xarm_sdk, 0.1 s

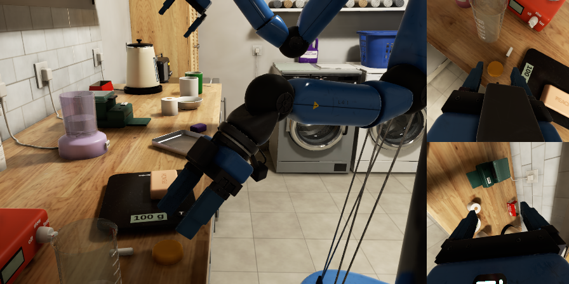R 667 -236 320, 67 -2 -74, 74 -9 67, 94. L 575 501 61, 61 36 -71, 50 -87 0, 63. Camera 504 965 338, 4 -94 -33, -100 -4 -1
right.set_servo_cartesian([667.1, -235.9, 319.7, 137.9, -2.4, 85.2])
right.set_gripper_position(850)
left.set_servo_cartesian([574.6, 501.4, 61.3, -179.7, -45.0, 29.9])
left.set_gripper_position(570)

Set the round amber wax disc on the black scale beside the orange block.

right.set_servo_cartesian([667.4, -235.6, 319.6, 137.9, -2.4, 85.2])
left.set_servo_cartesian([584.9, 508.8, 46.9, -179.8, -45.0, 29.9])
